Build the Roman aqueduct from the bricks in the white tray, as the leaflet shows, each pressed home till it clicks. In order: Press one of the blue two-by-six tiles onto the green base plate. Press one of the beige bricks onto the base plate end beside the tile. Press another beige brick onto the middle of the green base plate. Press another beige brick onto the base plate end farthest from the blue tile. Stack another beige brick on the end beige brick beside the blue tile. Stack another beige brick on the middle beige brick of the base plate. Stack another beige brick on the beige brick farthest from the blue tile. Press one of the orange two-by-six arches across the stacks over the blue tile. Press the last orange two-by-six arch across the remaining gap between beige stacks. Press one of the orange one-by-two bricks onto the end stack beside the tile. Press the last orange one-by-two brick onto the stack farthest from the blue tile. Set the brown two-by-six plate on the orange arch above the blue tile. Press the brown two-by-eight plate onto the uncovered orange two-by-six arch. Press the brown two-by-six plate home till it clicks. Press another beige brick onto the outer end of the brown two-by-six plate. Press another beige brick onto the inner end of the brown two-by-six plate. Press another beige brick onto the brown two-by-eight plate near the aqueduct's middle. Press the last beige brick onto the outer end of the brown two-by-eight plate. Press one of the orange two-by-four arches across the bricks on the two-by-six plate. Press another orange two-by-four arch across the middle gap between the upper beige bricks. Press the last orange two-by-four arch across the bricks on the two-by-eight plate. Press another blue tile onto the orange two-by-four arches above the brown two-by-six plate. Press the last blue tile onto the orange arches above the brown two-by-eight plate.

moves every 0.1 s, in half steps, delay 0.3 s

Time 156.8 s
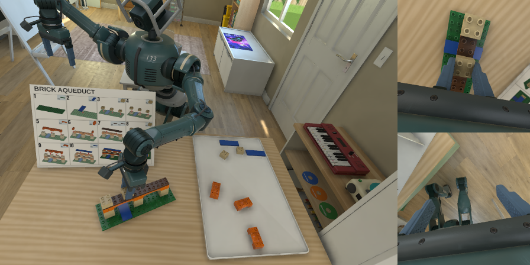C541 R377616466500600500410500543110e344575532 L467661349483598490449500586031e521624412

L503526500501500499500
L503536500
L504540501503500497500
L504542501
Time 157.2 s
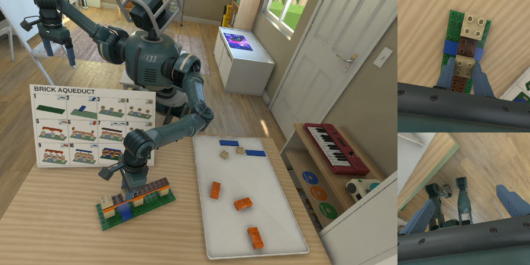C541 R377616467500600499410500543110e344575532 L467662348483598490449500586031e521625412

hold
hold
L503522500
L501506499504500498512
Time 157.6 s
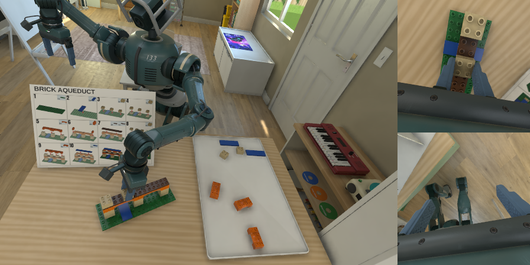C541 R377616467500600499410501543110e344575532 L467662349482598489449500586031e521625412

L500502500
hold
hold
L500494500
L500474500
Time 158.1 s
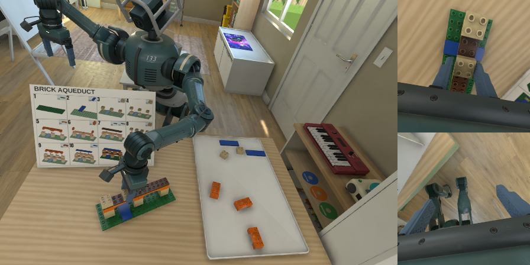C541 R377616466500600500410500543110e344575532 L467663348483598491449499586042e521625412

L503452503
L525454521500498500500
L552472538500494497500
L578486557501490496500
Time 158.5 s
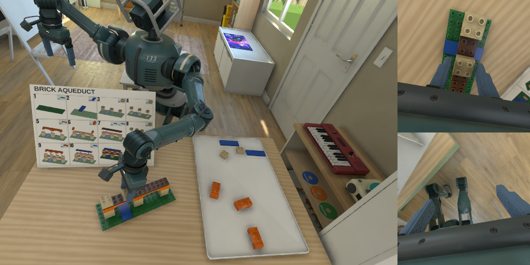C541 R377616466500600500410500543110e344575532 L467659348483598491449499586043e520622412

L591492569504488496500
L598500576505488494500
L601506579505488494500
L601512579505488494500
